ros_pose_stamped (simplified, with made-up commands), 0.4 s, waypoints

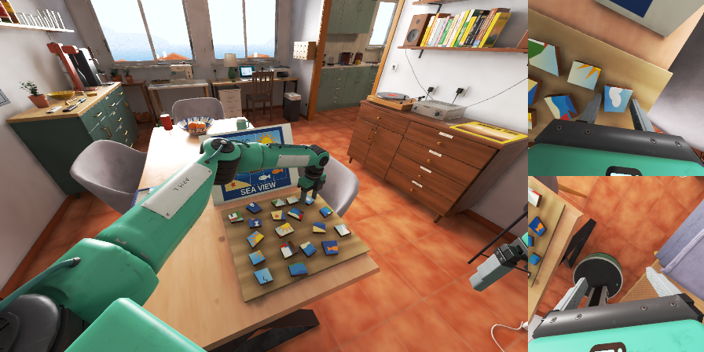R 425 -287 252, 0 0 -100, 0 -100 0, 110. L 765 112 28, 0 0 -100, 84 -54 0, 54. Base. Camera 136 35 580, 74 34 -58, 41 -91 0
right_pose: {position: {x: 0.4246, y: -0.2871, z: 0.2524}, orientation: {x: 1.000, y: 0.000, z: -0.001, w: 0.000}}
right_gripper: {position: 0.1100}
left_pose: {position: {x: 0.7650, y: 0.1123, z: 0.0280}, orientation: {x: -0.877, y: -0.480, z: 0.002, w: 0.000}}
left_gripper: {position: 0.0537}
base: {forward: 0.0000, left: 0.0000, turn_left: 0.000}

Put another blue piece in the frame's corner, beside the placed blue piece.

right_pose: {position: {x: 0.4247, y: -0.2869, z: 0.2524}, orientation: {x: 1.000, y: 0.000, z: -0.001, w: 0.000}}
left_pose: {position: {x: 0.7649, y: 0.1125, z: 0.0280}, orientation: {x: -0.879, y: -0.476, z: 0.002, w: 0.000}}
left_gripper: {position: 0.0297}
base: {forward: 0.0000, left: 0.0000, turn_left: -0.001}
